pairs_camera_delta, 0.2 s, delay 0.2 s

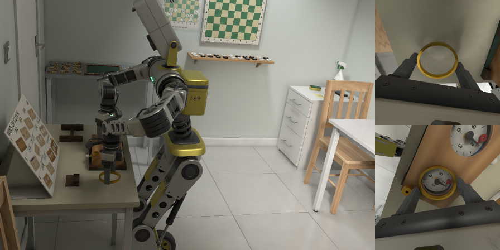R -375 47 1864, -11 92 37, -53 26 -81, 82. L -308 200 1591, -11 92 37, 5 -36 93, 82. Base. Camera 854, 11 -92 -37

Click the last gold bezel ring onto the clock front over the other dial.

R: position x=+0 y=+4 z=+1 grip=-11 | L: position x=+0 y=+0 z=+0 rotation rx=+0.0 ry=+0.0 rz=+0.0 grip=-10 | base forward=+0 left=+0 turn_left=+0.0
